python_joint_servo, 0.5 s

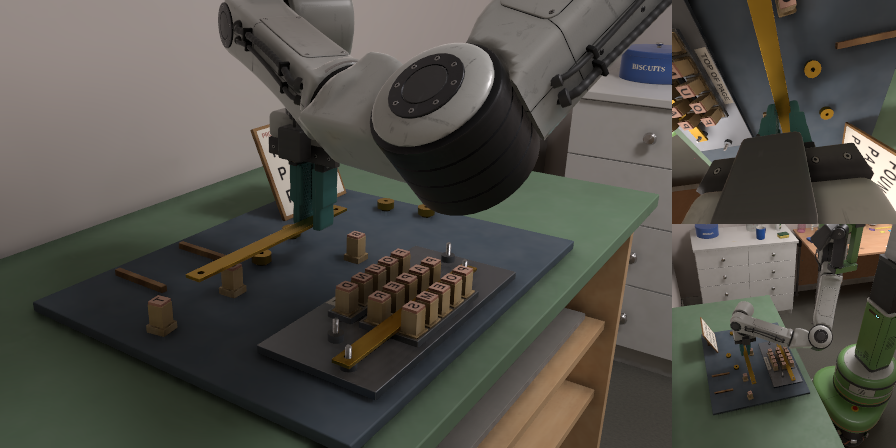R joints -62 48 87 104 -49 -100 -119, 739 -1 77, 2 -1 -100, 99 -14 2, 19. Torso joints 504. Base. Camera 335 718 385, 43 -83 -36, -89 -46 0
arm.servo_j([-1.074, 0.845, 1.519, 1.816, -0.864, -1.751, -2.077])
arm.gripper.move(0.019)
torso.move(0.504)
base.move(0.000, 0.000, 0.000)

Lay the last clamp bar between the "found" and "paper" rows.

arm.servo_j([-1.286, 0.901, 1.810, 2.159, -0.886, -1.749, -2.316])
arm.gripper.move(0.000)
